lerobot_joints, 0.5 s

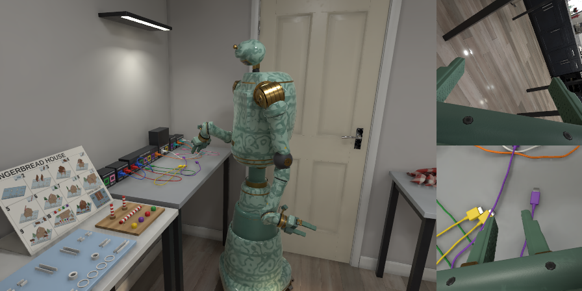R joints 0 12 -34 124 31 -152 -36, 328 -231 963, 32 -53 -79, -86 -51 -1, 32. L joints -18 -2 9 39 8 -106 73, -166 320 691, -90 31 -32, -2 69 72, 110. Torso joints 461. Base. Camera 481 1393 1437, -17 -95 -26, -98 18 1
{"right_j1.pos": 0.0, "right_j2.pos": 12.1, "right_j3.pos": -34.4, "right_j4.pos": 124.1, "right_j5.pos": 30.6, "right_j6.pos": -151.5, "right_j7.pos": -35.8, "right_grip.pos": 29, "left_j1.pos": -17.5, "left_j2.pos": -1.7, "left_j3.pos": 9.3, "left_j4.pos": 39.2, "left_j5.pos": 7.6, "left_j6.pos": -106.4, "left_j7.pos": 72.9, "left_grip.pos": 100, "t1.pos": 461.0, "forward.pos": 0.0, "left.pos": 0.0, "turn_left.pos": 0.0}

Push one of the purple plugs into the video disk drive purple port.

{"right_j1.pos": -4.1, "right_j2.pos": 0.6, "right_j3.pos": -22.2, "right_j4.pos": 115.4, "right_j5.pos": 15.8, "right_j6.pos": -147.8, "right_j7.pos": -32.6, "right_grip.pos": 29, "left_j1.pos": -17.6, "left_j2.pos": -1.7, "left_j3.pos": 9.3, "left_j4.pos": 39.2, "left_j5.pos": 7.6, "left_j6.pos": -106.3, "left_j7.pos": 72.9, "left_grip.pos": 100, "t1.pos": 460.9, "forward.pos": 0.1, "left.pos": 0.1, "turn_left.pos": 0.0}
